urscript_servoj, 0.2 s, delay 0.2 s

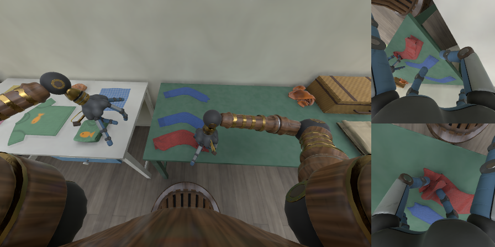R joints 50 66 -109 134 59 -94 29, 429 -112 820, 0 1 -100, 54 84 1, 31, tips 0 -25 179, 146 0 158, 0 25 178, -146 0 157. L joints 90 88 -95 125 106 -71 -54, 497 367 989, 4 -43 -90, -8 90 -43, 51, tips 0 35 179, 146 0 157, 0 -35 179, -146 0 158. Torso joints 314. Base. Head 0 56. Camera 105 2 1546, 56 0 -83, 1 -100 0
servoj([0.8802, 1.1475, -1.9074, 2.3402, 1.0368, -1.6332, 0.5077]) # right
rq_move(215) # right
set_thumb([0.000, -0.025, 0.179]) # right
set_index([0.146, 0.000, 0.158]) # right
set_middle([0.000, 0.025, 0.178]) # right
set_ring([-0.146, 0.000, 0.157]) # right
servoj([1.5734, 1.5351, -1.6638, 2.1750, 1.8462, -1.2353, -0.9471]) # left
rq_move(189) # left
set_thumb([0.000, 0.035, 0.179]) # left
set_index([0.146, 0.000, 0.157]) # left
set_middle([0.000, -0.035, 0.179]) # left
set_ring([-0.146, 0.000, 0.158]) # left
set_torso([0.314])
set_base([0.000, 0.000, 0.0000])
set_head([0.0052, 0.9789])

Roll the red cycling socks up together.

servoj([0.8642, 1.1436, -1.9027, 2.3255, 1.0390, -1.6367, 0.5091]) # right
rq_move(232) # right
set_thumb([0.000, -0.016, 0.179]) # right
set_middle([0.000, 0.019, 0.179]) # right
set_ring([-0.146, 0.000, 0.158]) # right
set_thumb([0.000, 0.036, 0.179]) # left
set_index([0.146, 0.000, 0.158]) # left
set_middle([0.000, -0.035, 0.178]) # left
